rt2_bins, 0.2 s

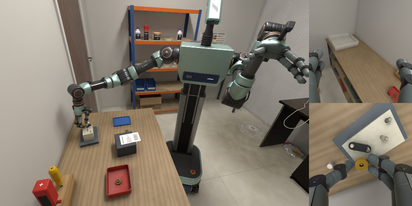R 440 -698 88, 0 0 -100, 100 1 0, 26, tips 0 -22 145, 12 21 147, -12 21 147. L 635 117 607, 92 -24 -31, -21 -97 12, 126, tips 0 75 145, 12 -74 147, -12 -74 147. Base. Camera 1101 -140 724, -84 -14 -52, -19 98 5

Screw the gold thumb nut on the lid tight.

0 128 128 128 128 128 128 223 128 129 128 128 127 128 128 127 128 128 128 128 128 128 128 0 128 128 128 128 128 128 128 128 128 128 128 128
